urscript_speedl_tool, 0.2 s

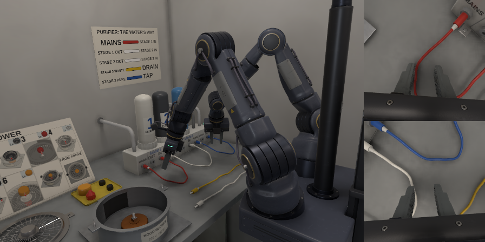R 140 426 1133, 3 93 36, 100 0 -8, 31. L -93 445 945, -34 94 4, 11 0 99, 31. Base. Camera 528, -2 27 96, 100 6 0

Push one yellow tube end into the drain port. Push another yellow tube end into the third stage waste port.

speedl(in_tool([0.021, 0.137, 0.030, -0.18, -0.01, 0.49]), a=5) # right
rq_move(183) # right
speedl(in_tool([-0.091, -0.063, -0.032, 0.25, -0.01, -0.68]), a=5) # left
rq_move(182) # left
set_base([0.000, 0.000, 0.00])
